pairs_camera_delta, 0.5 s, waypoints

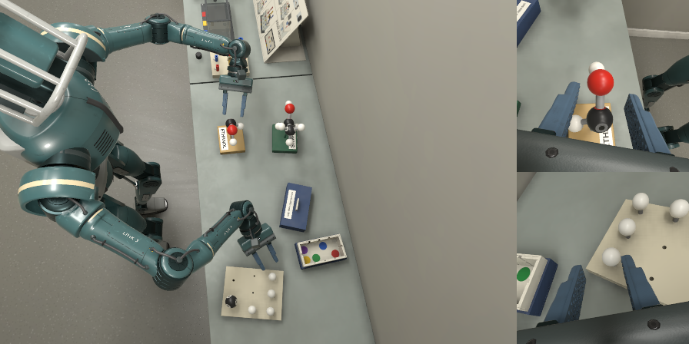R 33 297 1177, 41 85 34, -85 49 -21, 40. L -87 -208 1242, -12 95 30, -99 -12 -2, 50. Base. Camera 1292, 6 -37 -93

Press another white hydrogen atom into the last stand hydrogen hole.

R: position x=-3 y=+6 z=+0 rotation rx=-2.4 ry=-1.0 rz=+1.3 | L: position x=+1 y=+0 z=+1 | base forward=+0 left=+0 turn_left=+0.0
